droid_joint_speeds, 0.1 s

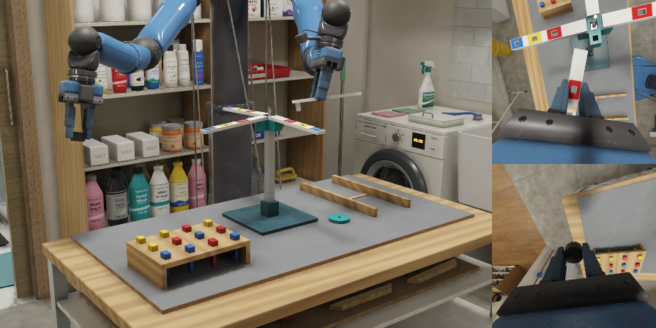R joints 38 57 50 0 -92 -51, 632 -641 283, 21 -16 -97, -20 96 -20, 33. L joints -17 50 76 14 -110 108, 673 -21 346, 18 -29 -94, -98 7 -21, 23. Torso joints 825. Base. Camera 2213 -791 612, -91 33 -26, 35 94 0

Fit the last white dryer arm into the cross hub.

[0.00, 0.00, 0.01, 0.00, 0.00, 0.00, 0.77, -0.26, -0.01, -0.01, 0.02, -0.14, 1.12, 0.87, 0.000, 0.000, 0.000, 0.00]
